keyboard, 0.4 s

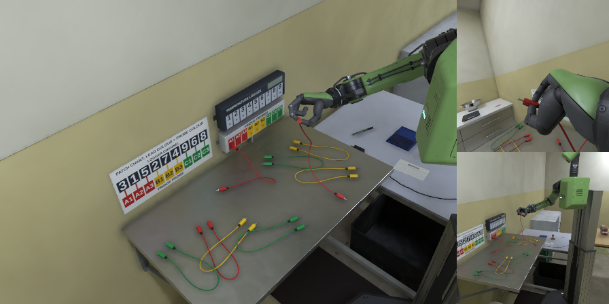R 150 706 946, -55 48 -68, -82 -48 31, 1, tips 19 35 106, 18 57 108, 7 45 62, -11 43 56. Base. Camera 1030, -5 65 76, 100 8 0

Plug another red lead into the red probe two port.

> a30 f20 w34 k12 e19 l6 x1
